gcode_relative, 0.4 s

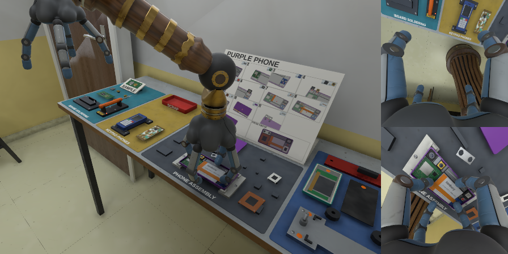R 459 -191 32, 2 0 -100, -38 -93 0, 81, tips 0 -50 179, 48 0 178, 0 50 179, -46 0 178. L 524 267 268, 0 0 -100, 61 -79 0, 195, tips 0 110 179, 110 0 179, 0 -110 179, -110 0 179. Camera -20 -267 469, 82 23 -53, 29 -96 3

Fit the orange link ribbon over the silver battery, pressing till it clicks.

T1 G91 G1 X0.0 Y0.9 Z1.7 A0.0 B0.0 C0.0 S86.8
T1 M100 (thumb) 0.0 -5.4 0.1
T1 M100 (index) 5.3 0.0 0.0
T1 M100 (middle) -0.2 6.5 0.5
T1 M100 (ring) -7.5 0.0 0.0
T2 G91 G1 X-0.7 Y0.2 Z0.3
